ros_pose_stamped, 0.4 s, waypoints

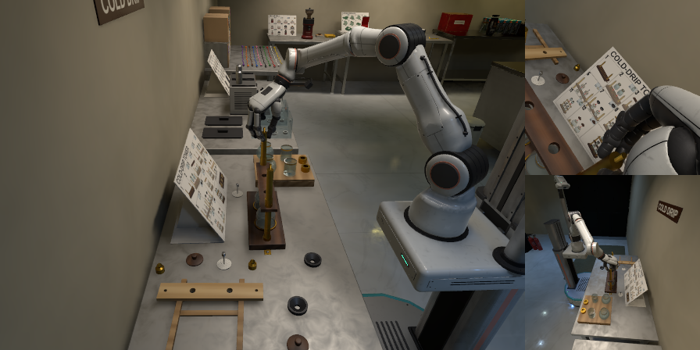R 525 -445 306, -1 1 -100, 91 42 -1, 11, tips 21 51 175, 34 82 177, 9 84 177, -14 58 84, -30 58 76. Base. Camera 618 702 840, -7 -85 -53, -100 6 3
pose: {position: {x: 0.5247, y: -0.4455, z: 0.3064}, orientation: {x: -0.537, y: -0.844, z: 0.000, w: 0.008}}
gripper: {position: 0.0108}
thumb: {thumb_x: 0.0210, thumb_y: 0.0508, thumb_z: 0.1751}
index: {index_x: 0.0341, index_y: 0.0818, index_z: 0.1770}
middle: {middle_x: 0.0092, middle_y: 0.0840, middle_z: 0.1766}
ring: {ring_x: -0.0137, ring_y: 0.0582, ring_z: 0.0841}
little: {little_x: -0.0303, little_y: 0.0579, little_z: 0.0761}
base: {forward: 0.0000, left: 0.0000, turn_left: 0.000}

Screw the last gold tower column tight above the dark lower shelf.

pose: {position: {x: 0.5244, y: -0.4436, z: 0.3076}, orientation: {x: -0.769, y: -0.640, z: 0.002, w: -0.004}}
gripper: {position: 0.0003}
thumb: {thumb_x: 0.0250, thumb_y: 0.0808, thumb_z: 0.1631}
index: {index_x: 0.0310, index_y: 0.0671, index_z: 0.1720}
middle: {middle_x: 0.0080, middle_y: 0.0689, middle_z: 0.1705}
ring: {ring_x: -0.0148, ring_y: 0.0607, ring_z: 0.0798}
little: {little_x: -0.0303, little_y: 0.0589, little_z: 0.0731}
